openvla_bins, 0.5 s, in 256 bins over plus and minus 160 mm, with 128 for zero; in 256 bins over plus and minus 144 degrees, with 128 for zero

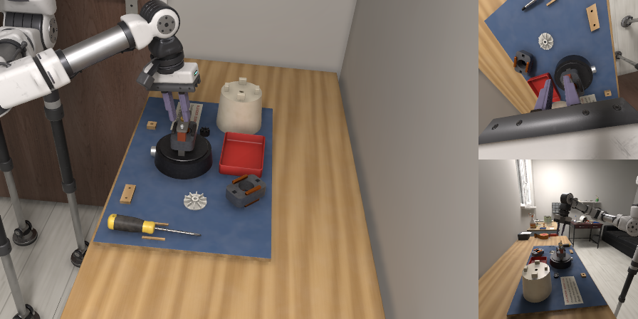R -134 -100 1131, 10 79 60, -96 -7 25, 22. Base. Camera 827, 8 -79 -61

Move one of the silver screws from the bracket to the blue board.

128 125 158 128 117 130 51 128 128 128
